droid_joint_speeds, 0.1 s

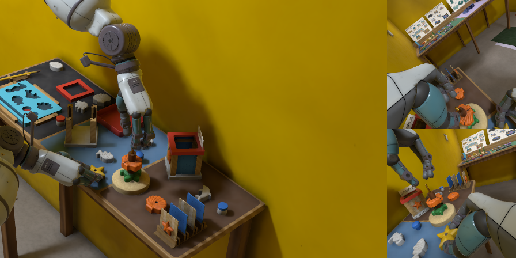R joints 21 10 -67 99 -46 -88 149, 530 123 18, 72 35 -60, 43 -90 0, 15, tips 22 32 154, 23 80 155, 9 55 78. L joints 94 44 -110 100 101 -33 -30, 630 79 161, 1 0 -100, -25 97 0, 34, tips 22 -31 153, 34 -85 155, 9 -85 155. Torso joints 562. Base. Camera 205 -1217 1166, 34 74 -58, 93 -35 10

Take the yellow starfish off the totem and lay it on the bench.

[0.00, 0.00, 0.00, 0.00, 0.00, 0.00, 0.00, 0.88, -0.005, -0.021, 0.001, -0.001, 0.020, 0.005, 0.000, 0.000, 0.000, -0.17, -0.05, 0.04, -0.15, 0.05, 0.01, -0.13, 0.72, 0.000, 0.000, 0.000, 0.000, 0.000, 0.000, 0.000, 0.000, 0.000, 0.000, 0.000, 0.000, 0.00]
